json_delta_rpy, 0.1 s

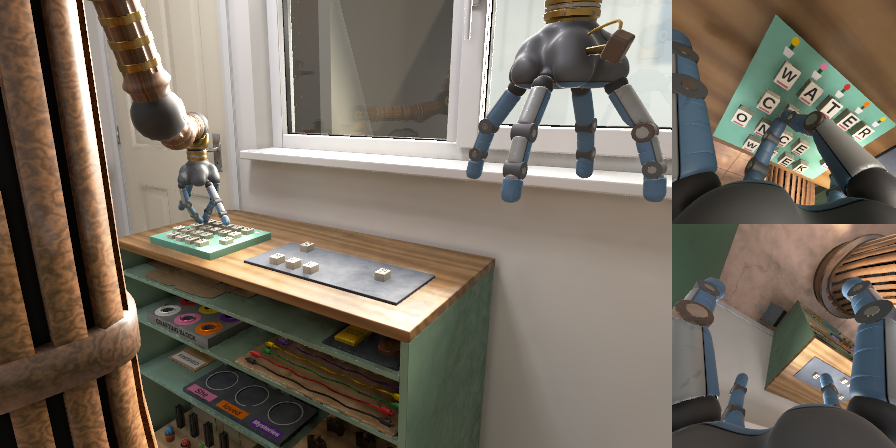R 417 -416 320, 0 0 -100, 0 100 0, 195, tips 0 -110 179, 109 0 179, 0 109 179, -109 0 179. L 472 654 63, 0 0 -100, 100 2 0, 0, tips 0 7 179, 140 0 163, -1 -9 180, -139 0 163. Base. Camera -180 -648 419, 66 70 -26, 73 -69 -1

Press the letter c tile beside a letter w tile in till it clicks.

{"left": {"position": {"x": -1.2, "y": 7.2, "z": -2.0}}}
